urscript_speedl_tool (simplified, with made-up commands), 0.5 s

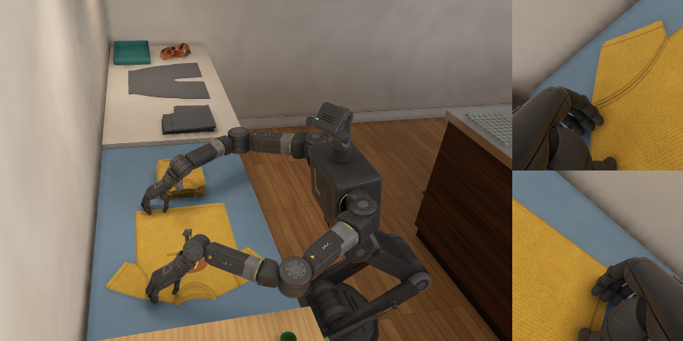R -332 1137 1399, 0 100 0, -97 0 -24, 43, tips 15 18 124, 21 76 125, 4 76 125, -12 77 122, -27 78 109. L -228 1137 982, 0 100 0, 97 0 24, 43, tips 15 -18 124, 21 -75 125, 4 -75 125, -12 -76 122, -27 -78 109. Base. Camera 1153, 3 55 84, 100 -6 0

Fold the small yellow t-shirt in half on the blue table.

right: speedl(in_tool([0.001, 0.000, -0.001, 0.00, 0.00, 0.00]), a=5)
right: rq_move(163)
right: set_thumb([0.000, 0.010, 0.000])
right: set_index([0.000, -0.009, 0.000])
right: set_middle([0.000, -0.009, -0.001])
right: set_ring([0.000, -0.010, 0.000])
right: set_little([0.000, -0.012, 0.000])
left: speedl(in_tool([0.001, -0.001, 0.005, 0.00, 0.00, 0.00]), a=5)
left: rq_move(169)
left: set_thumb([-0.001, -0.012, 0.002])
left: set_index([0.000, 0.012, 0.000])
left: set_middle([0.000, 0.011, 0.000])
left: set_ring([0.000, 0.010, 0.000])
left: set_little([0.000, 0.012, 0.000])
set_base([0.000, 0.000, 0.000])
